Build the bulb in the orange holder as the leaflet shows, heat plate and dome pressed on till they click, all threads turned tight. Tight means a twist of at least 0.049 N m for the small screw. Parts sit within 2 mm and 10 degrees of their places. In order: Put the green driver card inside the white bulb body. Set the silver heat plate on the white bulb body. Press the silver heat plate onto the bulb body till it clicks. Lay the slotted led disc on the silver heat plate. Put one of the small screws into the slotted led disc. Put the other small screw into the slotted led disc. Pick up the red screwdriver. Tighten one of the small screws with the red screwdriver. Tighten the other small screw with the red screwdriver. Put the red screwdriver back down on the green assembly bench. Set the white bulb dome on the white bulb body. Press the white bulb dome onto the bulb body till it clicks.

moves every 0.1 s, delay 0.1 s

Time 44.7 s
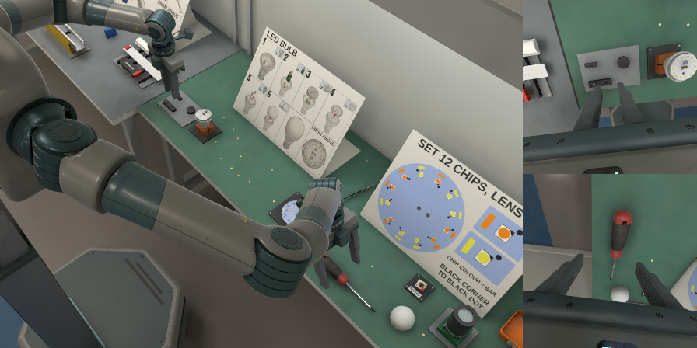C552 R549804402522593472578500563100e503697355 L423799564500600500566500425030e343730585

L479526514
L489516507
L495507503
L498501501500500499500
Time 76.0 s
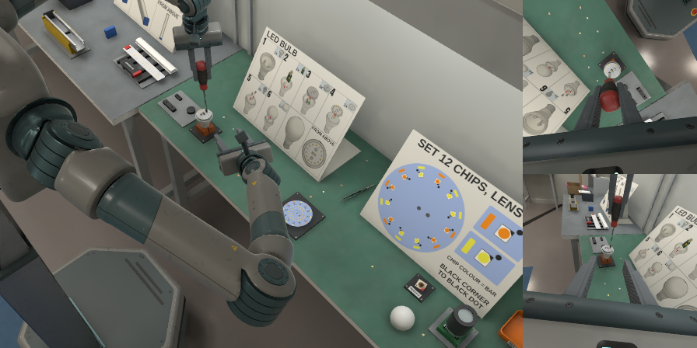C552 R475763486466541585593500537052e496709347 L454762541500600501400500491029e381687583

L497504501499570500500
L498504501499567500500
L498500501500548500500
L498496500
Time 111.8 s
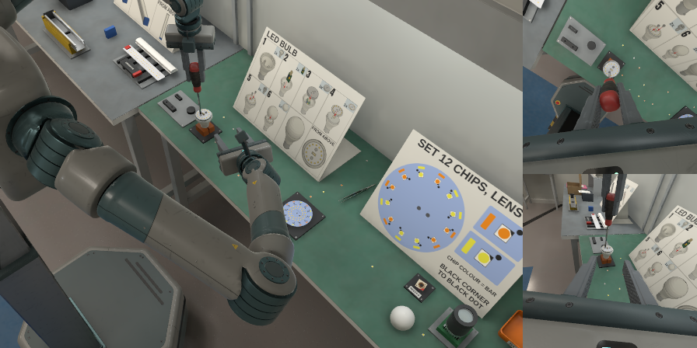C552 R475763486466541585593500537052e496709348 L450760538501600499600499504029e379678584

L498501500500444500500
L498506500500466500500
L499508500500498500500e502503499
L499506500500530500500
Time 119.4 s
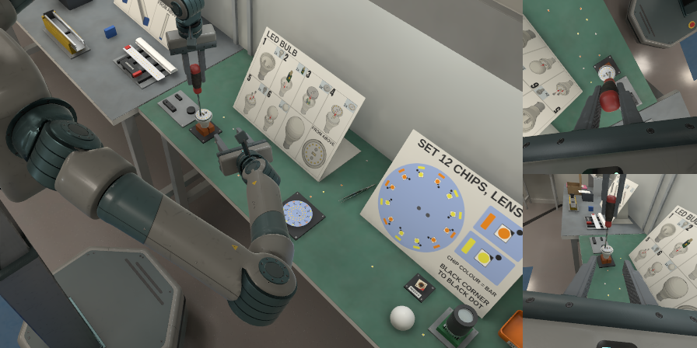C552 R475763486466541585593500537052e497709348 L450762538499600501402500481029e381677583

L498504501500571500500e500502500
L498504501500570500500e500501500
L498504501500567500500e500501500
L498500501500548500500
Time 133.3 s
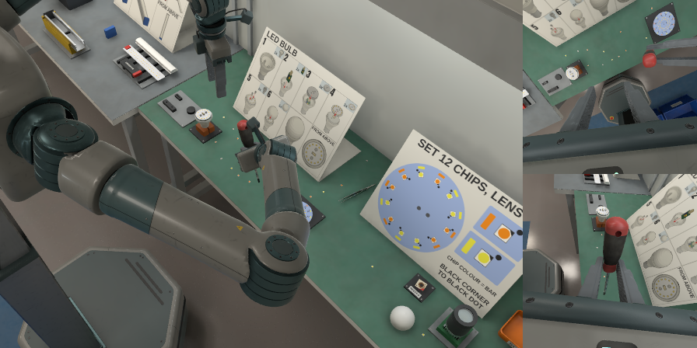C552 R492768475476571566590492542027e501694350 L469734501500600501538501407056e406656558

R544508446481497488500
R544507445481497488500
R544507445480497488500e497490493
R544506445480497488500e499490497
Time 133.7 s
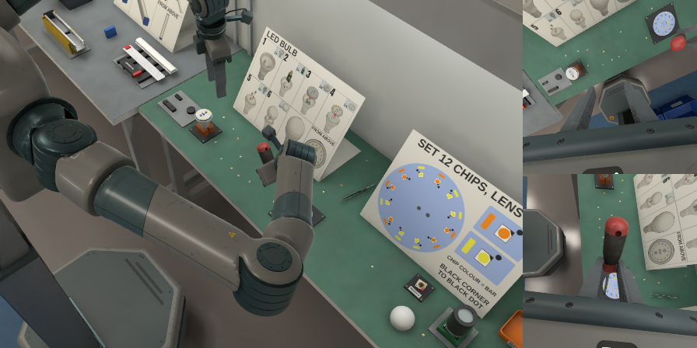C552 R507772456485587548587489547027e498690344 L469734501500600501538501407056e406656558

R544506445480497489500
R545505445480497489500
R545505445480497489500
R545506445480497489500
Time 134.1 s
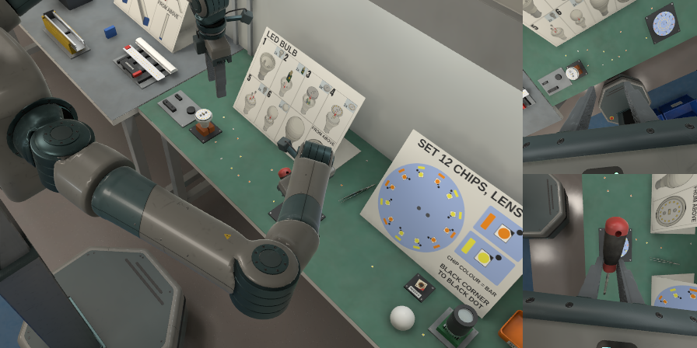C552 R523774438496596526584489553027e497688342 L469734501500600501538501407056e406657558

R543509447479496489500
R541514450479496489500
R536524455479496490500
R532534459479497490500
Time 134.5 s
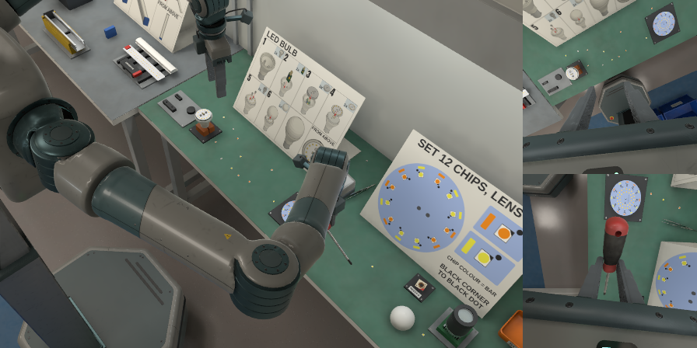C552 R539778419508600503580492559027e497688343 L469734501500600501538501407056e406657558

R525544467481497491500e515513527
R520549475483497492500
R514548482487497494500
R508544488491498495500
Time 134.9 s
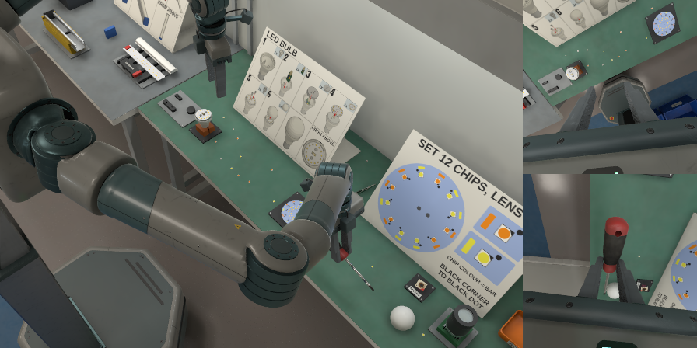C552 R549792407518597481578498563027e501692350 L469734501500600501538501407056e406657558

R504541493494498497500
R502538496497499498500
R500534498
R499528499
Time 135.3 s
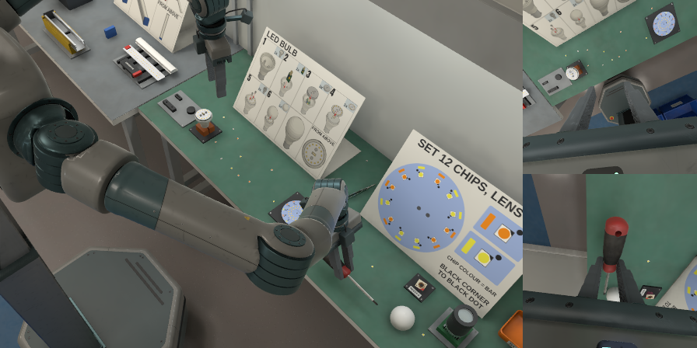C552 R552807403522594473576501565027e504698357 L469734501500600501538501407056e406657558

R498518500
R499507500500500499500
R499501500
hold
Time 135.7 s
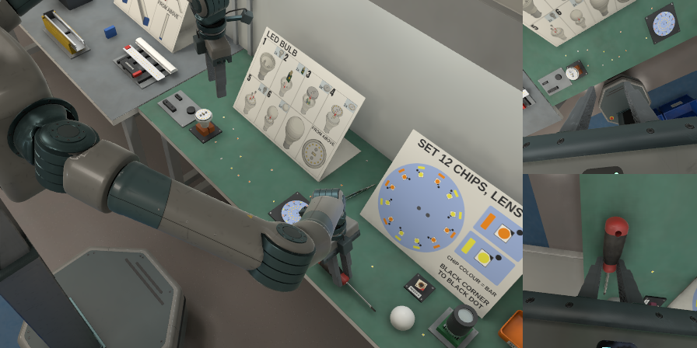C552 R552815403523593473576500565027e505702360 L469734501500600501538501407056e406657558

hold
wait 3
R499497501
hold
hold
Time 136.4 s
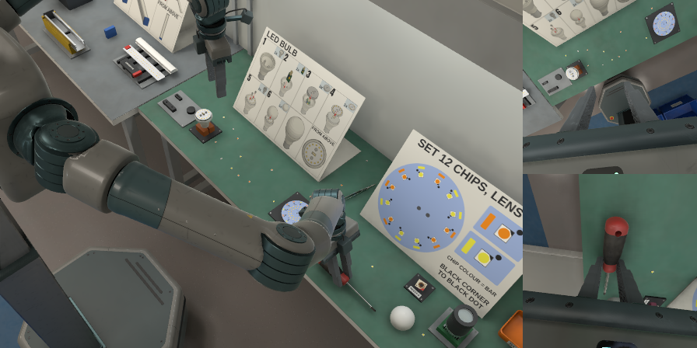C552 R552815403523593473576500565027e505702360 L469734501500600501538501407056e406657558

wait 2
R499500500
R499502500
R499504500
R499504500
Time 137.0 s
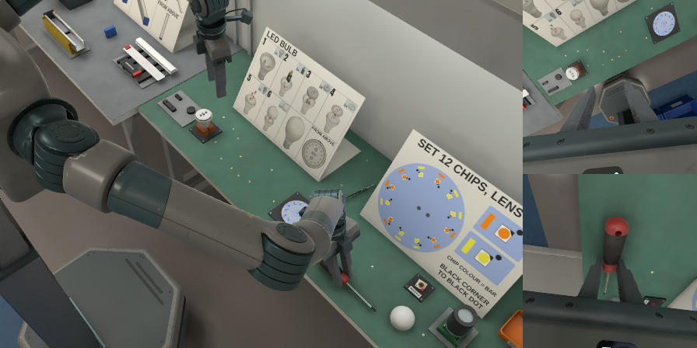C552 R552816403523593473576500565027e505702360 L469734501500600501538501407056e406657558

R499504501
R499504501
hold
R499498500
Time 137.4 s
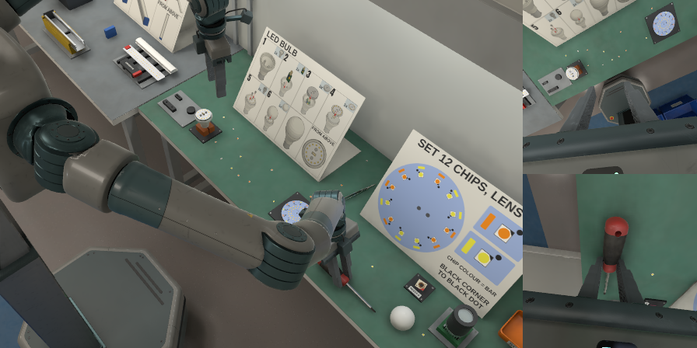C552 R552817403523593473576500565027e505703361 L469734501500600501538501407056e406657558

hold
hold
hold
hold
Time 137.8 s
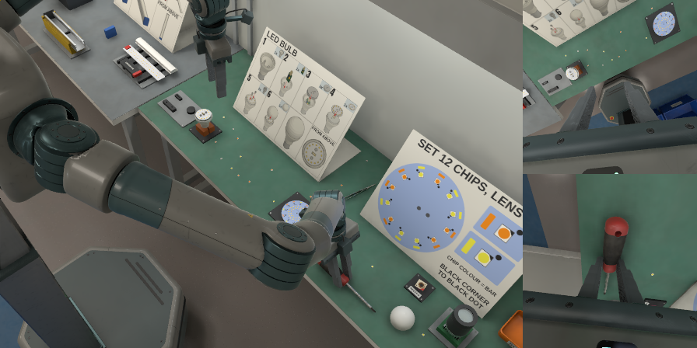C552 R552817404523593473576500565027e505703361 L469734501500600501538501407056e406657558

hold
R498498500500500500524
hold
hold
hold
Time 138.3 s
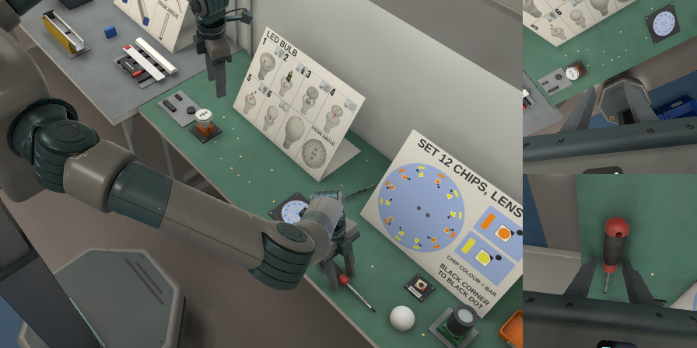C552 R552817404523593473576500565051e505703361 L469734501500600501538501407056e406657558

hold
hold
R499488500
R499477499501501499500
R501467498503507497500
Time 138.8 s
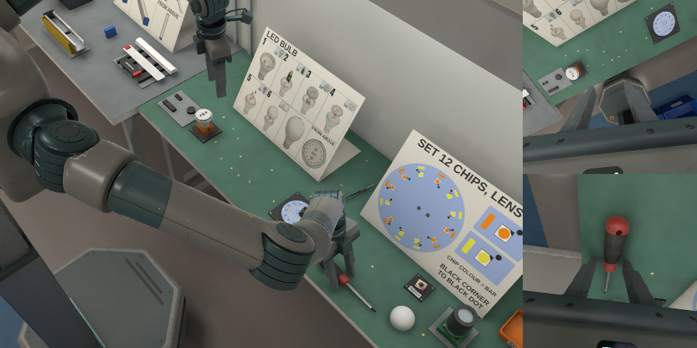C552 R552815403523593473576500565051e505702361 L469734501500600501538501407056e406657558

R503464496505514495500
R506466494508522492500
R508469493510527490500
R509472492511530490500
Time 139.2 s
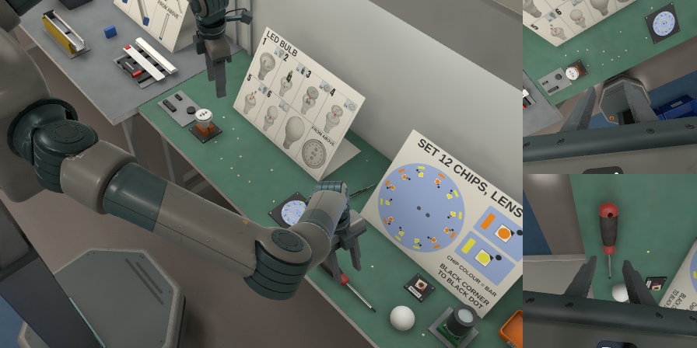C552 R554804402525594475586490550051e503698355 L469734501500600501538501407056e406657558

R510472491512531489533
R510472492512531489500
R510472491512531489500
R512476489512531489500
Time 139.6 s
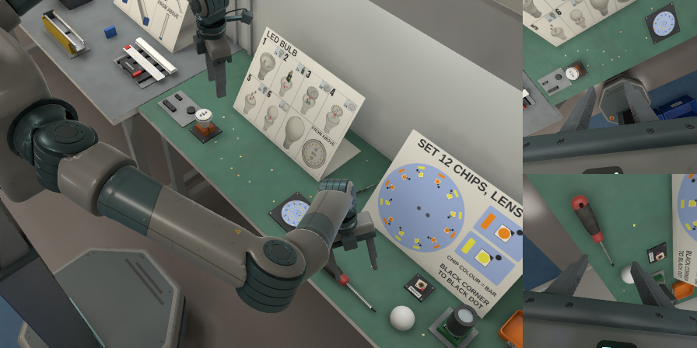C552 R558794399528594479596474512084e500695348 L469734501500600501538501407056e406657558

R514481487512531490500
R517489484513531490500
R519494482514531490500
R521497480514531490500
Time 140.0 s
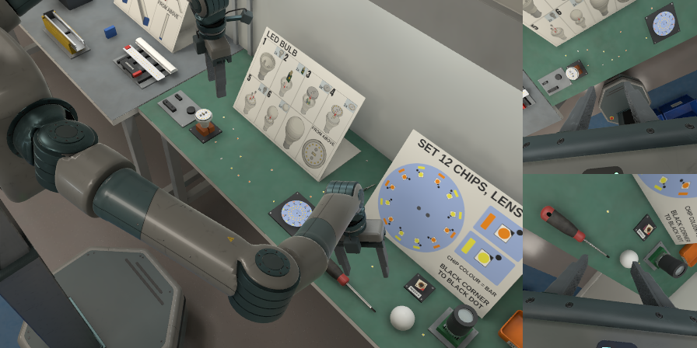C552 R563789395532593482589464472084e497693343 L469734501500600501538501407056e406657558

R522497480514531491500
R521498481514530491500
R521498480515530491500
R521498480515530491500
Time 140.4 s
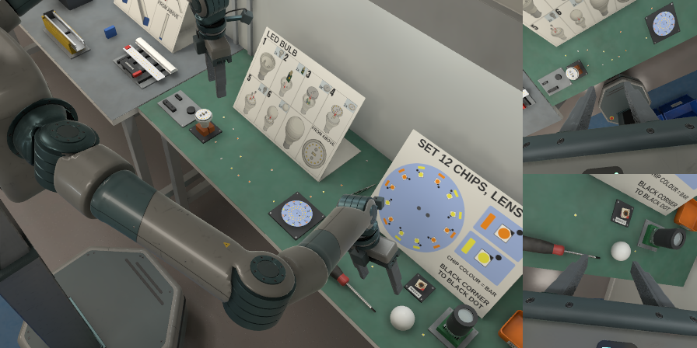C552 R571789388535592485567464435084e495692340 L469734501500600501538501407056e406657558

R521499480516530492500e499499498
R519503482516530492500e500500500
R518507484516530492500e502500502
R514514487516530493500e501505503
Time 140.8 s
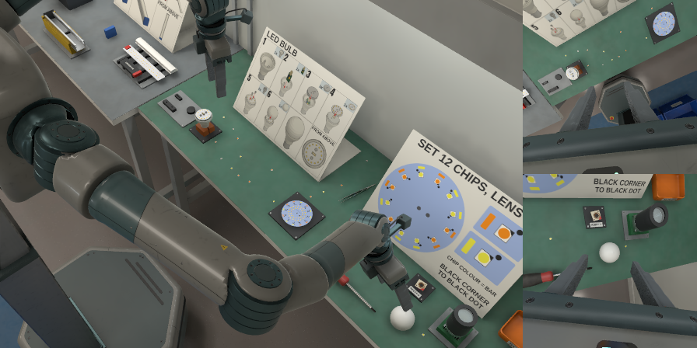C552 R579789381539591489535474410084e494692338 L469734501500600501538501407056e406656558

R512518490516529493500
R509520492515527494500
R507518493513523495500
R505514495510518496500
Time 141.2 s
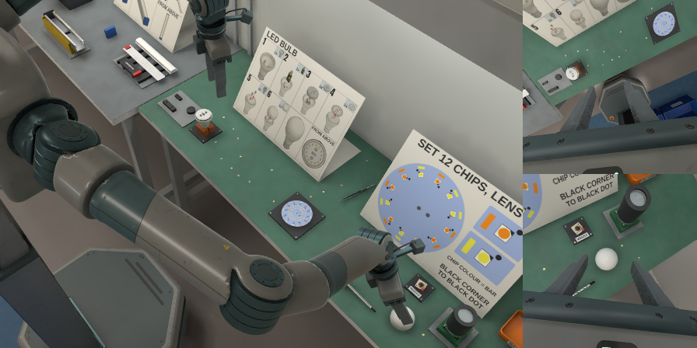C552 R584796377542590492501491400084e494694339 L469734501500600501538501407056e406656558

R503509496507512497500
R501504498504507498500
hold
hold
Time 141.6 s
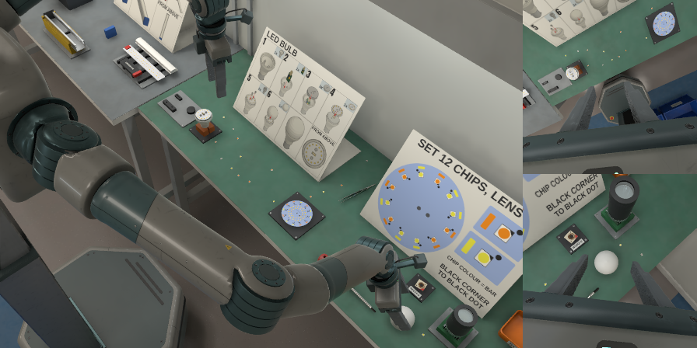C552 R585800376544590493486500401084e494695339 L469734501500600501538501407056e406657558

hold
R501506501500500500490
R504515502
R507523502
R507526503500500499500
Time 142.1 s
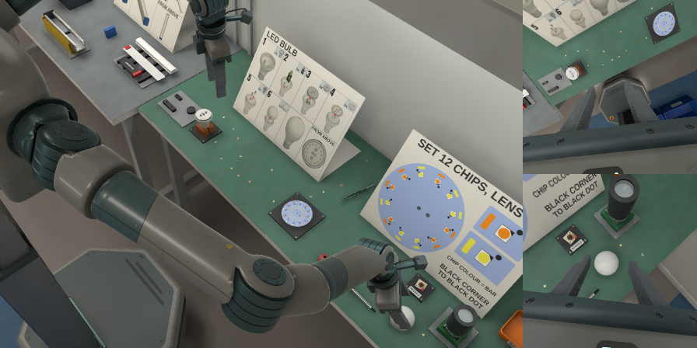C552 R586802376544590493486500401074e495697341 L469734501500600501538501407056e406656558

R505526502
R502523501
R500521500
R499517500
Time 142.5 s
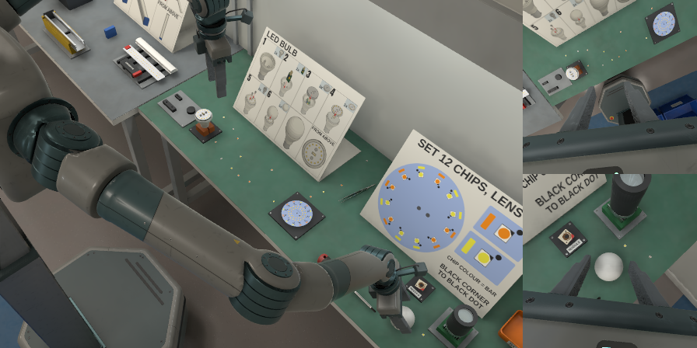C552 R589812377544589494486500401074e497702346 L469734501500600501538501407056e406656558

R498511500
hold
hold
hold
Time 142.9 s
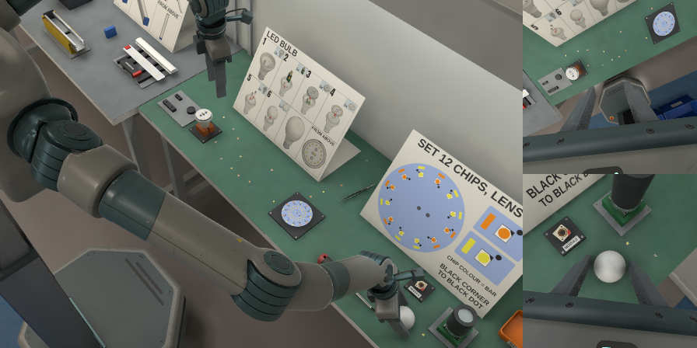C552 R589817377545589494486500401074e498705348 L469734501500600501538501407056e406656558

R499498500500500500484
hold
hold
hold
hold
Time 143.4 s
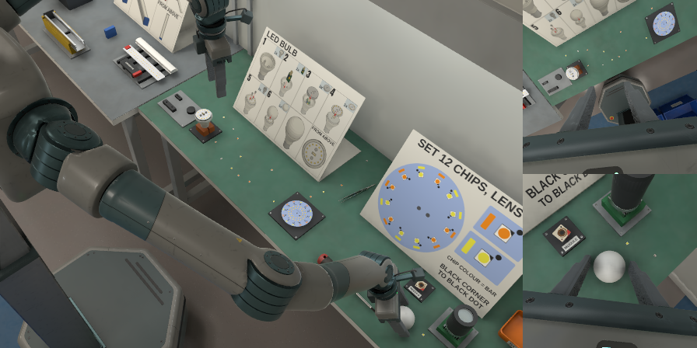C552 R589817377545589494486500401074e498705348 L469734501500600501538501407056e406656558

hold
R498499500
hold
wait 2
R498488501 L493501509501500499500
